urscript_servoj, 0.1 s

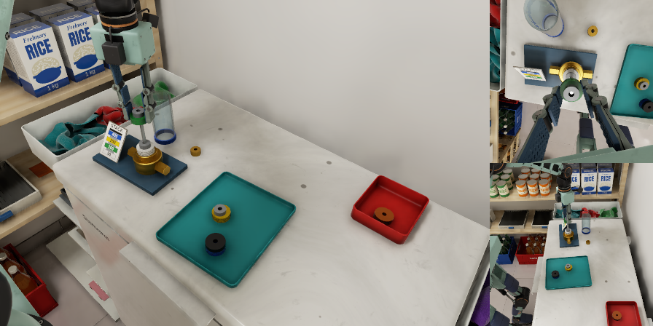R joints -23 34 20 92 -14 57 19, 453 320 175, 0 -1 -100, 47 -88 1, 36. Torso joints 412. Base. Camera 97 -269 605, 58 48 -66, 65 -76 3
servoj([-0.4022, 0.5904, 0.3501, 1.5979, -0.2407, 0.9979, 0.3369])
rq_move(189)
set_torso([0.412])
set_base([0.000, 0.000, 0.0000])

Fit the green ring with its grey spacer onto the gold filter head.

servoj([-0.4038, 0.5971, 0.3477, 1.6033, -0.2435, 0.9861, 0.3393])
rq_move(206)
